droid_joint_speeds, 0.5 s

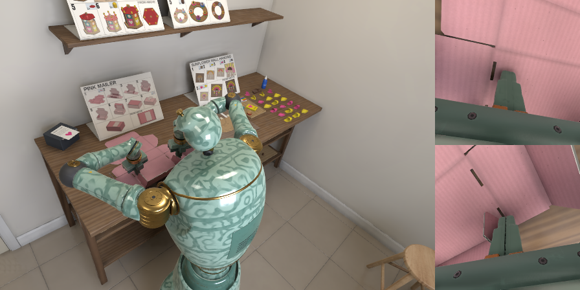R joints 116 38 -111 123 -117 87 -104, 438 -140 850, 5 0 -100, -29 -96 -2, 0. L joints 105 29 -105 108 -122 77 -118, 503 65 816, 15 -16 -98, 3 -99 17, 0. Torso joints 216. Base. Camera -344 540 1819, 48 -61 -64, -70 -70 13

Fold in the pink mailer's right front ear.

[0.03, -0.27, -0.06, -0.02, 0.05, -0.12, -0.75, 0.95, 0.00, 0.00, 0.00, 0.00, 0.00, 0.00, 0.00, 1.00, 0.000, 0.000, 0.000, 0.000]
